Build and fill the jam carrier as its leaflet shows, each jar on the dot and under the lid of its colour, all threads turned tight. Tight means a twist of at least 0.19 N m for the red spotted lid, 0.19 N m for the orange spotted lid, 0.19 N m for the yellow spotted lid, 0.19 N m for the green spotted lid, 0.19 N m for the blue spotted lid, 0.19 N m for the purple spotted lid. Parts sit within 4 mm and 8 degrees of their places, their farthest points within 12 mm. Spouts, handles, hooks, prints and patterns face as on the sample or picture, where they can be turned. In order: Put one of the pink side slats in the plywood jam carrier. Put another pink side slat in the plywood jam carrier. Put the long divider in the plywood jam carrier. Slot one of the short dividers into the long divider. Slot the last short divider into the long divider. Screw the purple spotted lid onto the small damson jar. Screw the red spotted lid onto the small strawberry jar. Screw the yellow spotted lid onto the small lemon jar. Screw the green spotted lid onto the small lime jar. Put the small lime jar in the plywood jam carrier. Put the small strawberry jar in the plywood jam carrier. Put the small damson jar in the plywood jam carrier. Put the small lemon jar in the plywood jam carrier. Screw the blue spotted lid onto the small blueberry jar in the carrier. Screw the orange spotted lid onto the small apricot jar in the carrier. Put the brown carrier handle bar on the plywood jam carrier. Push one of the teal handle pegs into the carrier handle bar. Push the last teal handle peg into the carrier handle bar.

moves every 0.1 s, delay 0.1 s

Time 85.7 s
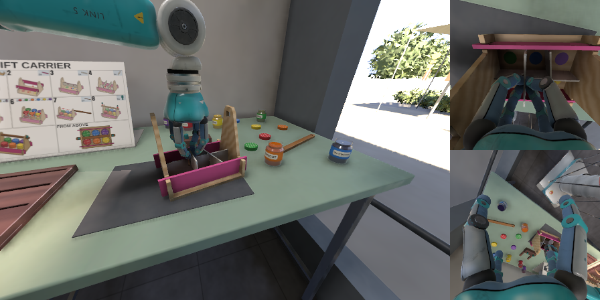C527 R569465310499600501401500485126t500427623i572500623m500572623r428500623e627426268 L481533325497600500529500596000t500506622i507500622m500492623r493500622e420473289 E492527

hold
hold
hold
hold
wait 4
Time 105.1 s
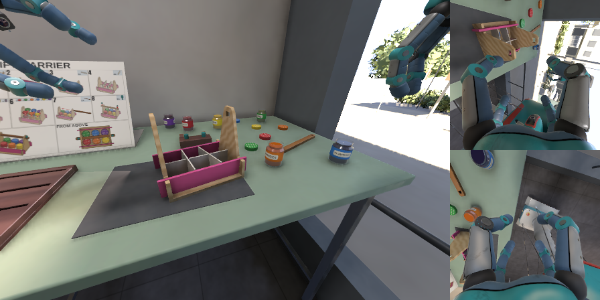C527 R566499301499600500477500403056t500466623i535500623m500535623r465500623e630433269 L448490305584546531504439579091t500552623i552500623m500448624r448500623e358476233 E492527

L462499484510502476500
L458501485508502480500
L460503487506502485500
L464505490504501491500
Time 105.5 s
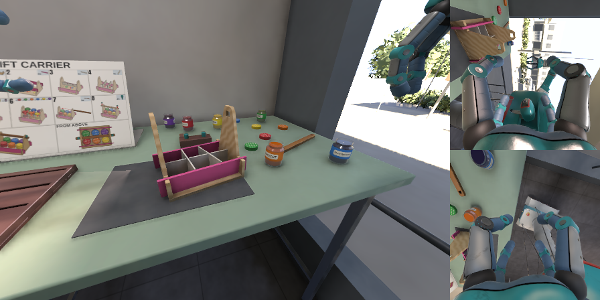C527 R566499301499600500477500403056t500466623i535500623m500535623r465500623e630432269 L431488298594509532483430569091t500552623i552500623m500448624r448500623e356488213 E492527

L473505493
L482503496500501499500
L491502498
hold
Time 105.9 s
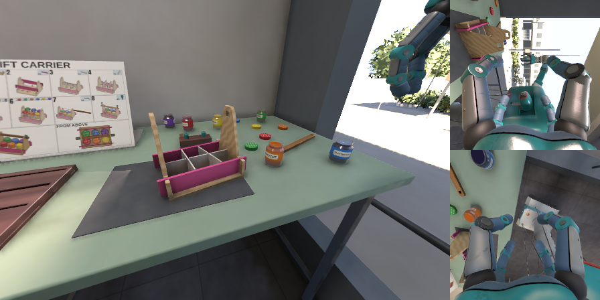C527 R566499301499600500477500403056t500466623i535500623m500535623r465500623e630432269 L419490295595500531478429567091t500552623i552500623m500448624r448500623e358493206 E492527

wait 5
L500499500
hold
hold
hold
L500499499 B501500504
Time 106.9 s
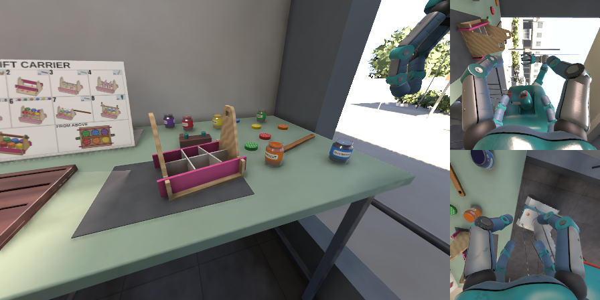C527 R566499301499600500477500403056t500466623i535500623m500535623r465500623e630432269 L418491295595500531478429567091t500552623i552500623m500448624r448500623e358493206 E492527

B503500512
B506500525
B509501537
R499499501 L499499499 B512502546
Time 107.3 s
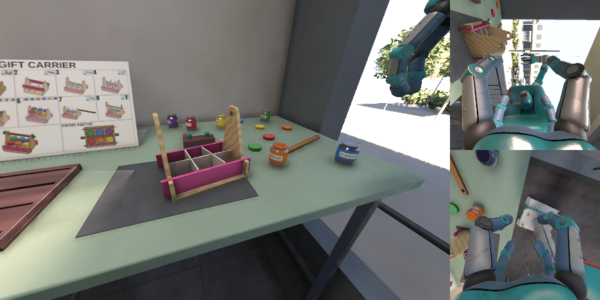C527 R566499301499600500477500403056t500466623i535500623m500535623r465500623e630432269 L418491295595500531479429567091t500552623i552500623m500448624r448500623e357493206 E492527

B514503553
B516504559
B518506563
R499499500 L499500500 B520507563
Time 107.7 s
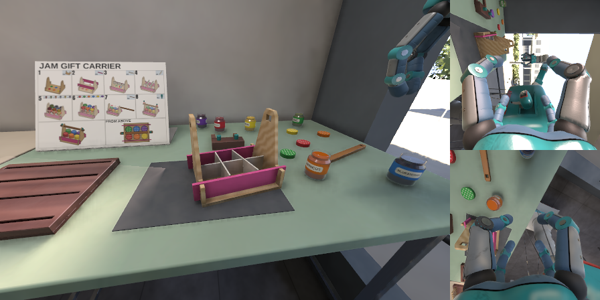C527 R566499301499600500477500403056t500466623i535500623m500535623r465500623e629432269 L418491295595500531479429567091t500552623i552500623m500448624r448500623e357493206 E492527

B521508563
B520510559
B520512558
B520514555
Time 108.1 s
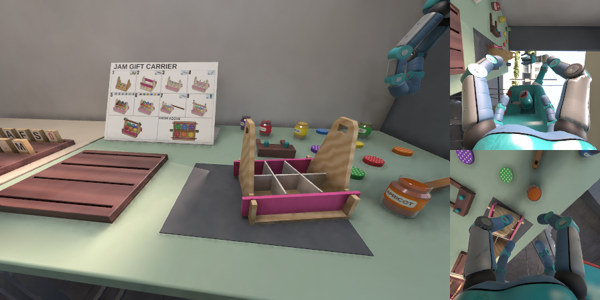C527 R566499301499600500477500403056t500466623i535500623m500535623r465500623e629432269 L418491295595500531478429567091t500552623i552500623m500448624r448500623e357493206 E492527

B520516551
B519518546
B518519539
L500499500 B517521530
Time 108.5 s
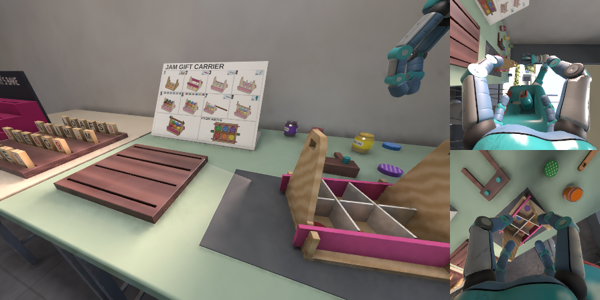C527 R566499301499600500477500403056t500466623i535500623m500535623r465500623e629432269 L418491295595500531478429567091t500552623i552500623m500448624r448500623e358493206 E492527

B515522521
L500499501 B512523512
B509524500
L501498499 B505525491
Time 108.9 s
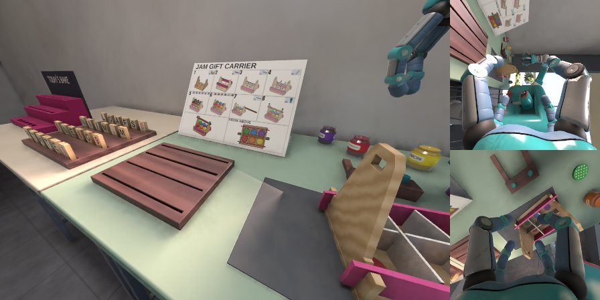C527 R566499301500600500477500403056t500466623i535500623m500535623r465500623e629431269 L418491295595500531478429567091t500552623i552500623m500448624r448500623e358493206 E492527

R501498497
hold
hold
hold
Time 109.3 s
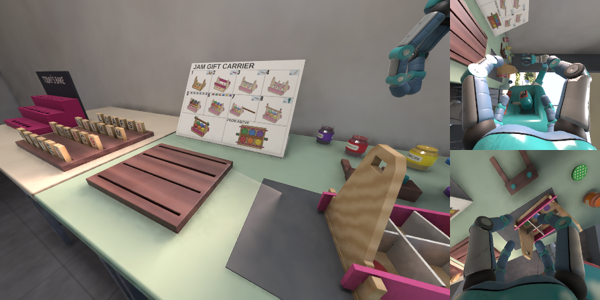C527 R566499301499600500477500403056t500466623i535500623m500535623r465500623e629432269 L418491295595500531479429567091t500552623i552500623m500448624r448500623e357493206 E492527

hold
hold
B500500500
E486504
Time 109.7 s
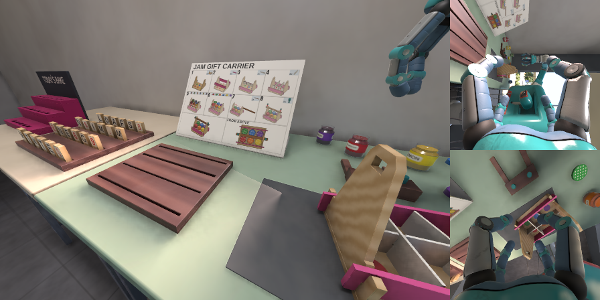C527 R566499301499600500477500403056t500466623i535500623m500535623r465500623e630432269 L418491295595500531478429567091t500552623i552500623m500448624r448500623e358493206 E492527

E459511
E425519
E398526
E383530
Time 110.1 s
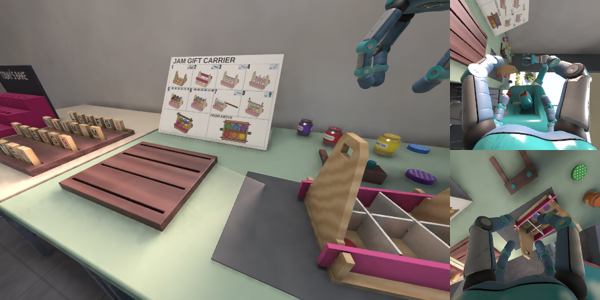C530 R551498313499600500497500400056t500466623i535500623m500535623r465500623e619430294 L407490278587500549466429562091t500552623i552500623m500448624r448500623e365492179 E481530

E387529
E409523
E444514
hold
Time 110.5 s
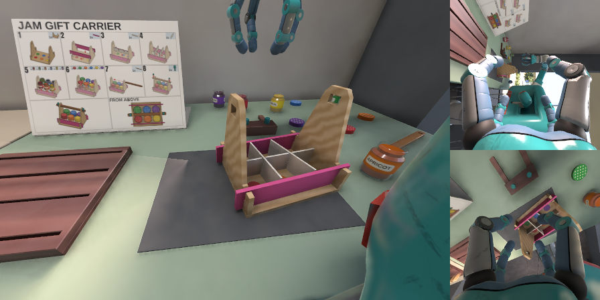C536 R512495327500600500538500407056t500466623i535500623m500535623r465500623e582428337 L394487236560500580444429542091t500552623i552500623m500448624r448500623e396490129 E457536

hold
hold
hold
hold
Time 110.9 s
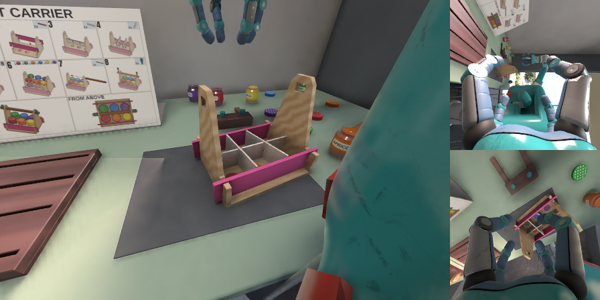C538 R503495328500600500546500411056t500466623i535500623m500535623r465500623e572428345 L394487227552500585440429537091t500552623i552500623m500448624r448500623e406490120 E451538

hold
R505502504500502500500
R510506509500505500500
R518513517500509500500
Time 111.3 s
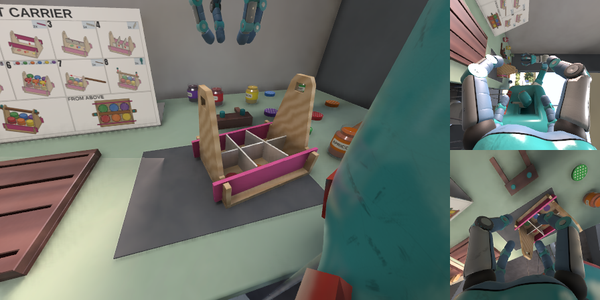C538 R503495329500600500545500411056t500466623i535500623m500535623r465500623e572428345 L394487227552500585440429537091t500552623i552500623m500448624r448500623e406490120 E451538

R526520524500512500500
R533527530500514500500
R536531534501515500500
R537533536501515500500
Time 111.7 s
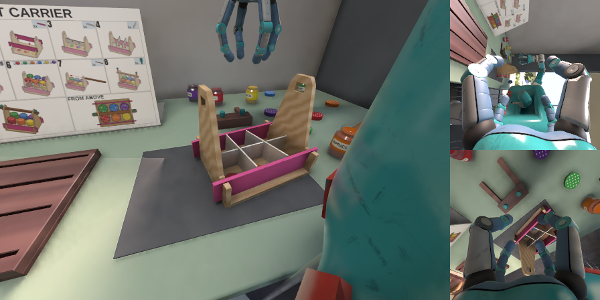C538 R513504339499600499530499404056t500466623i535500623m500535623r465500623e584435343 L394487227552500585440429537091t500552623i552500623m500448624r448500623e406490120 E451538

R537533535500515500500
R536533534500515499500
R533533532501514499500
R527530526501511500500
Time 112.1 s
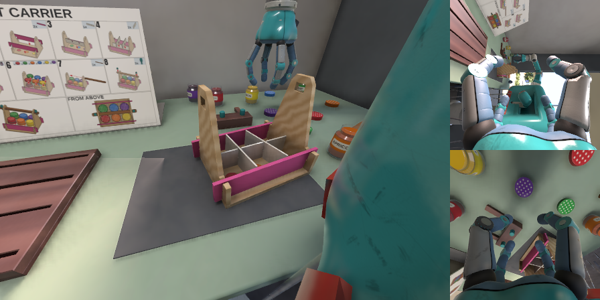C538 R529519354500600499507499400056t500466623i535500623m500535623r465500623e595441339 L394487227552500585440429537091t500552623i552500623m500448624r448500623e406490120 E451538

R519525518501508500500
R511519509
R503513502
R500506500
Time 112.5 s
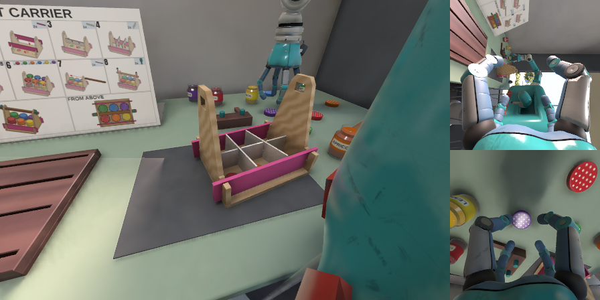C538 R538531363500600500494500400056t500466623i535500623m500535623r465500623e596442339 L394487227552500585440429537091t500552623i552500623m500448624r448500623e406490120 E451538

hold
hold
hold
hold
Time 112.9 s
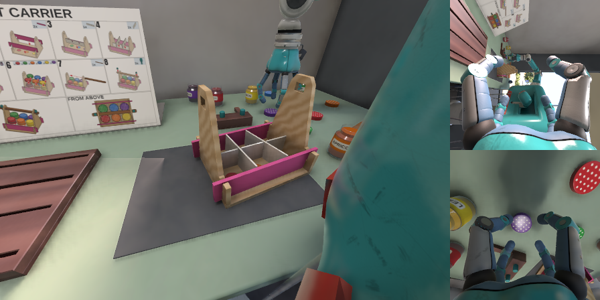C538 R538533363500600500494500400056t500466623i535500623m500535623r465500623e595443339 L394487227552500585440429537091t500552623i552500623m500448624r448500623e406490120 E451538

R500500500
R499502500
R498505500
R497507501
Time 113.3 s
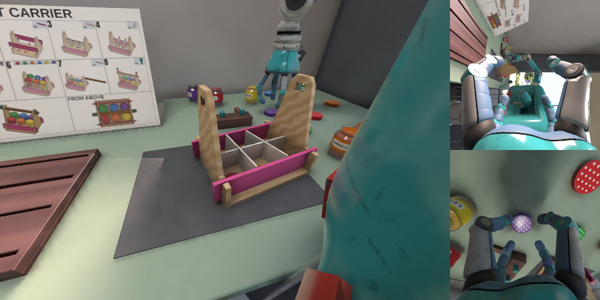C538 R538534363500600500494500400056t500466623i535500623m500535623r465500623e595443340 L394487227552500585440429537091t500552623i552500623m500448624r448500623e406490120 E451538

R497510501
R498512500
R499512500
R499509500t500504500i496500500m500496500r504500500
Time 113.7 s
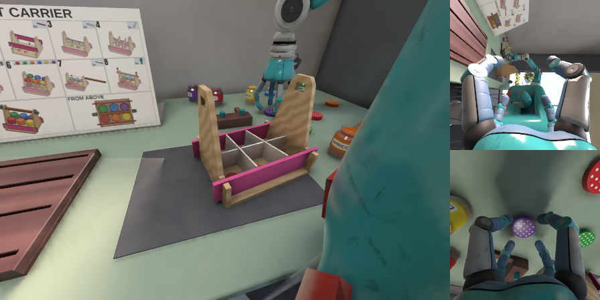C538 R536539364500600500494500400056t500466623i535500623m500535623r465500623e592444342 L394487227552500585440429537091t500552623i552500623m500448624r448500623e406490120 E451538

R500506500t500505500i495500500m500495500
R500504500t500505500m500495500r504500500
Rt500505500i496500500m500495500r504500500
Rt500505500i496500500m500495500r504500500
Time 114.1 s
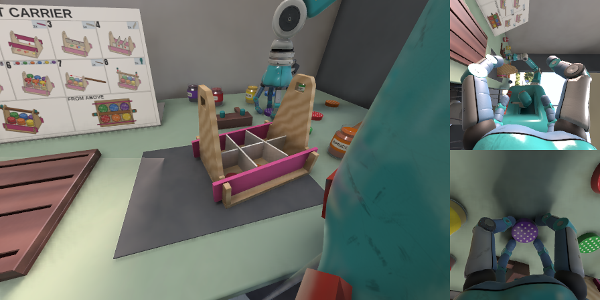C538 R536542364500600500494500400046t500471623i530500623m500530623r469500623e590444343 L394487227552500585440429537091t500552623i552500623m500448624r448500623e406490120 E451538

Rt500505500i496500500m500495500r504500500
Rt500503500i496500500m500495500r504500500
Rt500500499i501500500m500500499r504500500
Rt500500499i501500500m500500499r504500500
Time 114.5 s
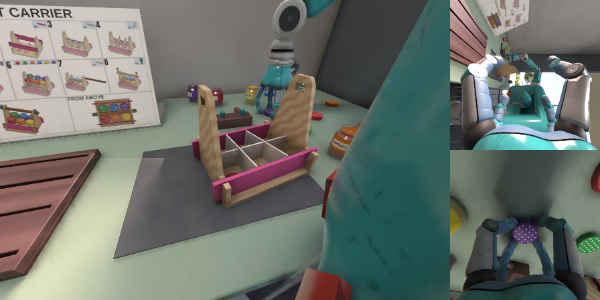C538 R536542364500600500494500400040t500474624i528500623m500527624r473500623e590444344 L394487227552500585440429537091t500552623i552500623m500448624r448500623e406490120 E451538

Rt500508497i491500497m500490496r508500497
R501498499t500522491i470500486m500470486r525500487
R499492500t500532481i457500470m500457470r539500472
R495485502t500532479i457500468m500457468r540500470
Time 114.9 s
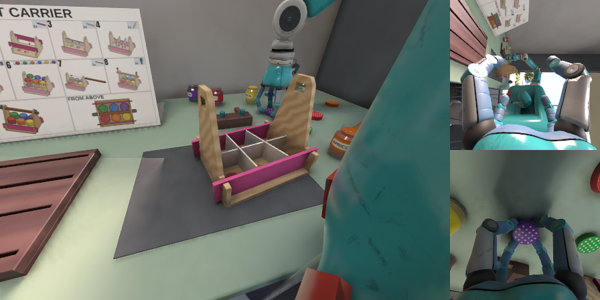C538 R536541364500600500494500400036t500476623i526500623m500526622r476500622e590444343 L394487227552500585440429537091t500552623i552500623m500448624r448500623e406490120 E451538

R484476507t500526485i464500477m500463477r533500479
R472469513t500525486i466500479m500465479r531500481
R460465518e472493512
R452466521500499500500e464491514
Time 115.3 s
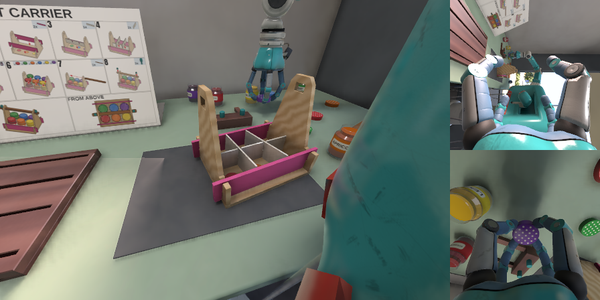C538 R527531368500600500494500400036t500476622i526500622m500525622r477500622e588443344 L394487227552500585440429537091t500552623i552500623m500448624r448500623e406490120 E451538

R448469524e455492515
R446474524500499500500
R445480525500499500500
R443485525500499500500
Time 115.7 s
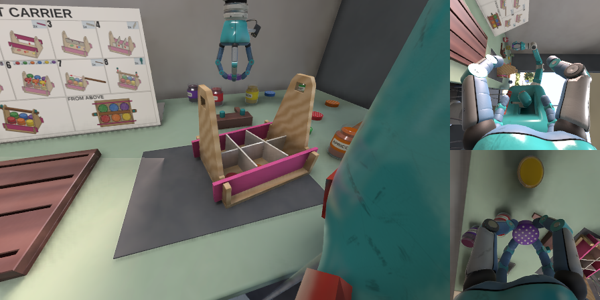C538 R504518378500600500496500400036t500476622i526500622m500525622r477500622e569440350 L394487227552500585440429537091t500552623i552500623m500448624r448500623e406489120 E451538

R444492525
R447499524501499500500
R456505520t500527484i463500475m501461474r536500476
R468510515t500530481i459500471m501458470r539500472
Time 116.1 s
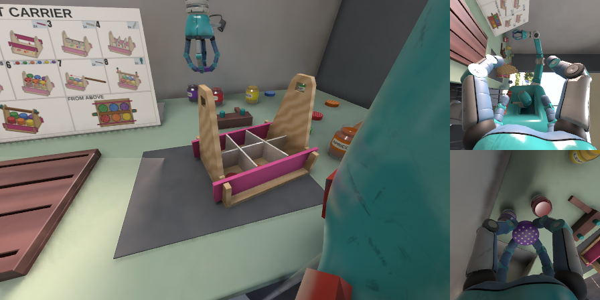C538 R480516388500600499497499400035t500477622i525500622m500525622r476500622e543444353 L394487227552500585440429537091t500552623i552500623m500448624r448500623e406489120 E451538

R482511509501500501500i460500472r538500473
R494510504t500524487i467500480m501465479r532500481
R500505501
Rm501465479
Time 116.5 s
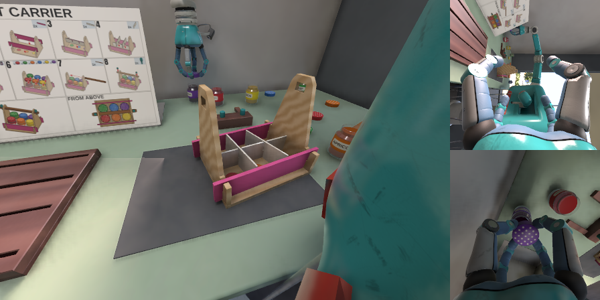C538 R473521392500600500498500400035t500477622i525500622m500525622r476500622e531451352 L394487227552500585440429537091t500552623i552500623m500448624r448500623e406489120 E451538

Rm501465479r533500480
hold
hold
hold
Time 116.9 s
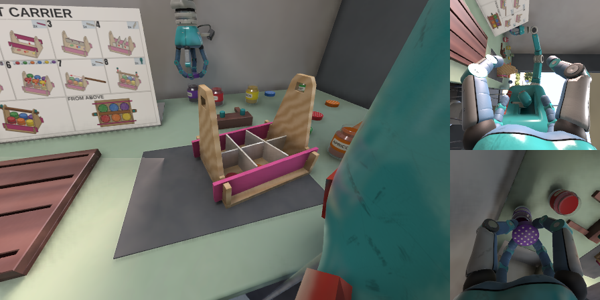C538 R473521392500600500497500400036t500477622i525500622m500525622r476500622e531451352 L394487227552500585440429537091t500552623i552500623m500448624r448500623e406489120 E451538

hold
R501498500
hold
R501498499
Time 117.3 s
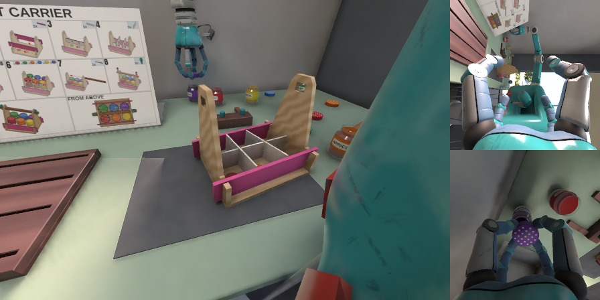C538 R473521392500600500497500400036t500477622i525500622m500525622r476500622e531451352 L394487227552500585440429537091t500552623i552500623m500448624r448500623e406490120 E451538

R501498499
hold
hold
R500501500
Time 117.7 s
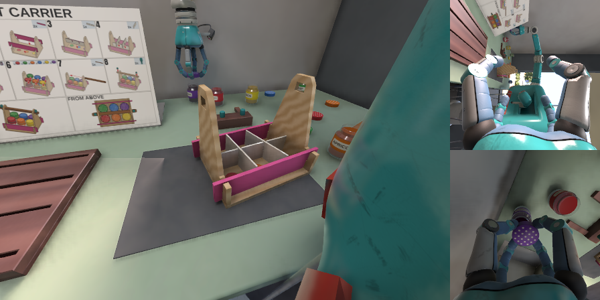C538 R473521392500600500497500400036t500477622i525500622m500525622r476500622e532450352 L394487227552500585440429537091t500552623i552500623m500448624r448500623e406490120 E451538

R499503500
R497506500
R497509501
R497511501499500500500
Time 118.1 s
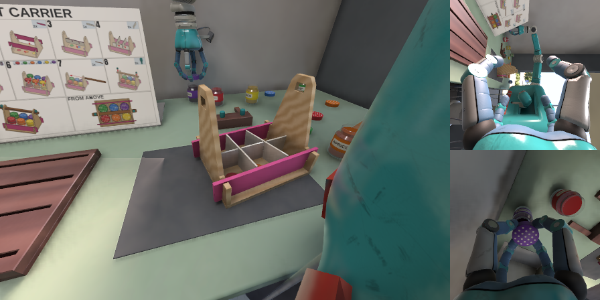C538 R472523392500600500498500400036t500477622i525500622m500525622r476500622e530452352 L394487227552500585440429537091t500552623i552500623m500448624r448500623e406490120 E451538

R498511501
R499510500
R500508500501503500500
R501508499500511500500t500526486i465501478m501463477r535501477
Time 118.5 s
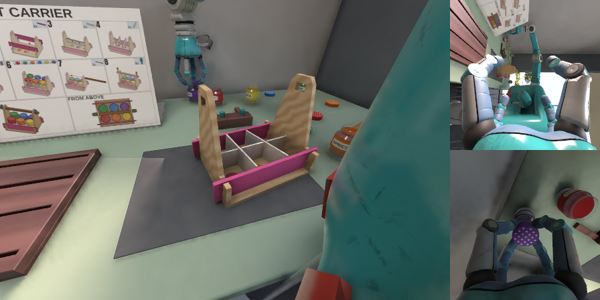C538 R471528393499600499497499400036t500477622i525500622m500526623r476500622e528455352 L394487227552500585440429537091t500552623i552500623m500448624r448500623e406490120 E451538

R502510499500521500500t500529483i461501474m501459472r538501473
R503512498500532500500t500531480i458501469m500456467r541501468e498500499 Le500500500
R503509499500541500500i459501470m500457468r540501469
R503510499499546500500t500531479i459500469m500457467r541500469
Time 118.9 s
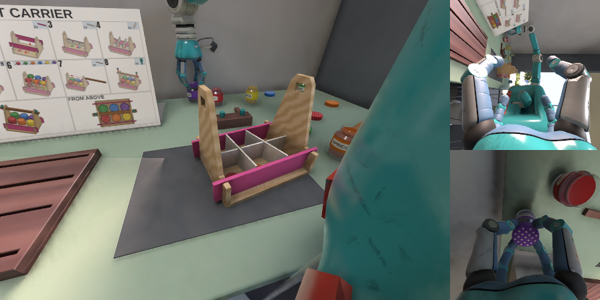C537 R471529393499600501461500408035t500477622i525500622m500525622r476500622e528455352 L394487227552500585440429537091t500552623i552500623m500448624r448500623e406490120 E451538

R503510499499548500500t500533478i457500467m500455465r542500467
R503510498500549499500
R503510498500549499500
R503509498499547499500
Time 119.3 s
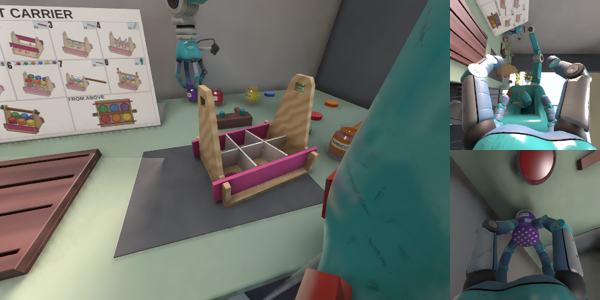C537 R471529392498600501410499456035t500477622i524500621m500525622r476500622e527453352 L394487227552500585440429537091t500552623i552500623m500448624r448500623e406490120 E451538

R503509498499544500500
R502509499500534499500
R502509499500522499500
R502509499499511499500
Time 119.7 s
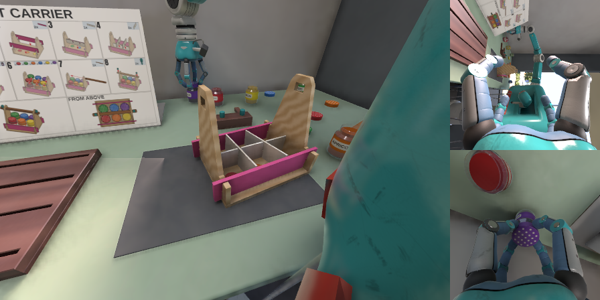C537 R471529392499600501401499511035t500477622i525500621m500525622r476500622e526452351 L394487227552500585440429537091t500552623i552500623m500448624r448500623e406489120 E451538

R503509499499504499500
hold
hold
R502506499 L504499505
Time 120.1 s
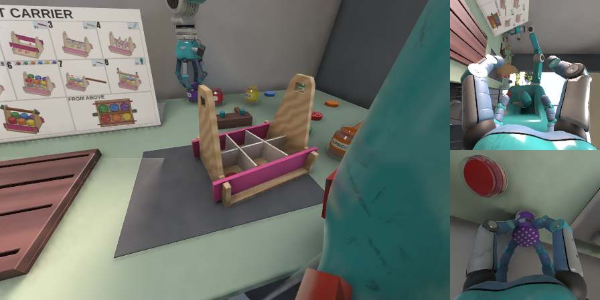C537 R471529392499600501402499518035t500477622i525500622m500525622r476500622e526452351 L394487227552500585440429537091t500552623i552500623m500448624r448500623e406489120 E451538

R502503499 L509499511
R502496499 L517499520
R503489497500499500500 L525498527
R503482493500495500500t500531480i459500470m500457468r540500470 L532498535
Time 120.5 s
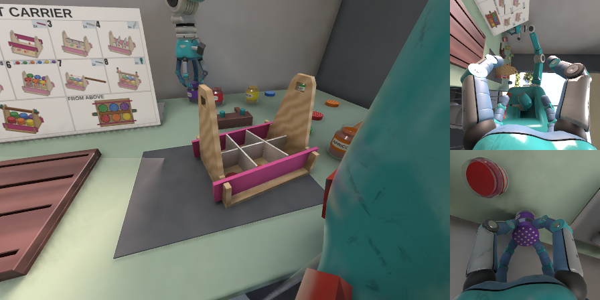C538 R472528392500600500402500518035t500477622i525500622m500525622r476500622e526451351 L400487233552500585440429537091t500552623i552500623m500448624r448500623e405490122 E451538

R503477486500490500500t500526486i465500479m500463477r534500479 L538498541
R504476479500484500500t500524487i467500481m500465479r532500481 L541498545
R504476474500477500500t500526485i465500478m500463476r534500478 L542498546
R504476469500469500500t500529482i461500473m500459472r538500473e517476497 L543498546
